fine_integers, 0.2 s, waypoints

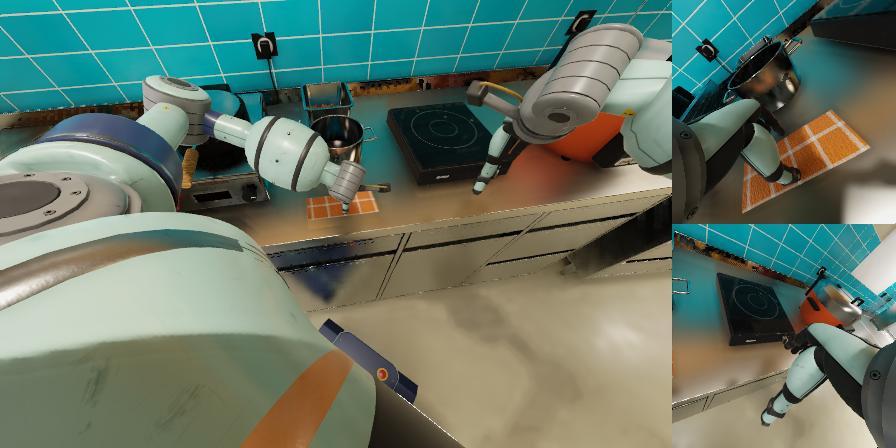R 540 8 1129, 0 0 -100, 100 0 0, 96, tips 15 -12 123, 21 106 124, 4 106 125, -13 107 122. L 474 287 919, 5 5 -100, -70 -71 -7, 39, tips 15 -9 124, 15 -84 126, 6 -44 75, -10 -40 66. Camera 109 42 1432, 46 34 -82, 58 -81 -1
53956,797,112935,22208,22217,-2,9600,1492,-1202,12307,2112,10563,12425,394,10632,12533,-1256,10667,12163,47402,28661,91900,-28468,11699,-405,3950,1535,-935,12435,1524,-8417,12558,609,-4352,7451,-999,-4023,6613

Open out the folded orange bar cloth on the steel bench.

53927,797,112946,22206,22214,6,9600,1492,-1200,12307,2112,10562,12425,393,10631,12533,-1256,10666,12164,47406,28690,91639,-28468,11700,-406,3892,1531,-945,12436,1518,-8471,12564,608,-4285,7453,-1070,-4022,6626
